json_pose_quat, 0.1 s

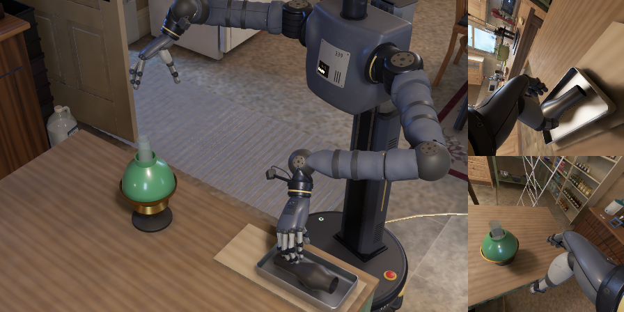R 600 -253 342, 11 29 -95, 93 -36 0, 96, tips 15 -12 123, 21 106 124, 4 106 125, -12 107 122, -27 103 103. L 531 316 105, -12 39 -91, -95 -30 -1, 66, tips 15 -5 125, 21 -86 126, 4 -87 126, -12 -90 122, -27 -87 109. Camera 1307 1133 1288, -45 -64 -62, -82 58 0
{"right": {"position": [0.600, -0.253, 0.342], "rotation": [0.089, -0.815, -0.558, -0.129], "gripper": 0.096, "thumb": [0.015, -0.012, 0.123], "index": [0.021, 0.106, 0.124], "middle": [0.004, 0.106, 0.125], "ring": [-0.012, 0.107, 0.122], "little": [-0.027, 0.103, 0.103]}, "left": {"position": [0.531, 0.316, 0.105], "rotation": [0.126, -0.789, 0.577, 0.167], "gripper": 0.066, "thumb": [0.015, -0.005, 0.125], "index": [0.021, -0.086, 0.126], "middle": [0.004, -0.087, 0.126], "ring": [-0.012, -0.090, 0.122], "little": [-0.027, -0.087, 0.109]}}

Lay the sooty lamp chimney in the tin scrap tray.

{"right": {"position": [0.599, -0.253, 0.342], "rotation": [0.088, -0.815, -0.558, -0.129], "little": [-0.028, 0.104, 0.102]}, "left": {"position": [0.513, 0.312, 0.152], "rotation": [0.125, -0.790, 0.577, 0.168], "gripper": 0.080, "thumb": [0.015, 0.001, 0.125], "index": [0.021, -0.094, 0.125], "middle": [0.004, -0.094, 0.126], "ring": [-0.013, -0.095, 0.122], "little": [-0.027, -0.094, 0.108]}}
